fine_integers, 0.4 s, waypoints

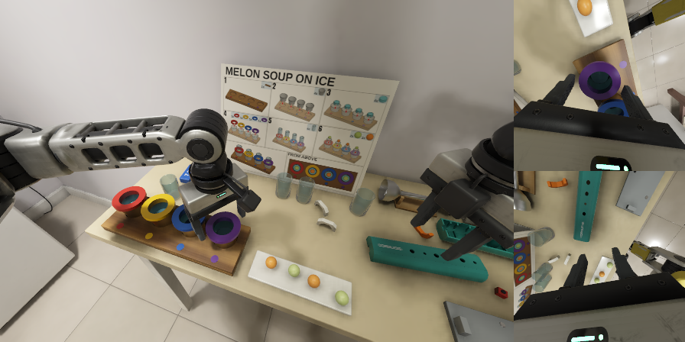R 331 -222 164, 1 0 -100, -91 -41 0, 46. L 352 130 77, 0 0 -100, -72 70 0, 85. Base. Head 10 42. Camera 122 15 442, 73 13 -67, 17 -98 0
33091,-22234,16376,-26405,16997,-92,4569,35213,12963,7694,12176,-28934,42,8528,0,0,0,1757,7332

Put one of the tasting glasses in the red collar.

33103,-22223,16384,-26413,16995,-101,4569,38281,18347,10393,12164,-28930,23,8528,-2,-7,1,1763,7331
